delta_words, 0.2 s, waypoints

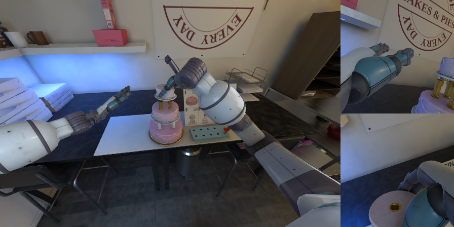R -27 285 587, -63 73 27, 41 1 91, 81, tips 21 8 153, 29 109 154, 5 110 154. L -226 376 540, 81 48 33, 8 46 -89, 58, tips 88 -109 107, 46 -181 114, 8 -193 122. Base. Head -18 37. Camera 1474, 0 61 79, 100 0 0

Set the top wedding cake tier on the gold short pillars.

R left 1 down 4 tipleft 1 close 15t502508500i500493500m500497500 L right 0 close 1t501500500m500499498 B500500500 E500500
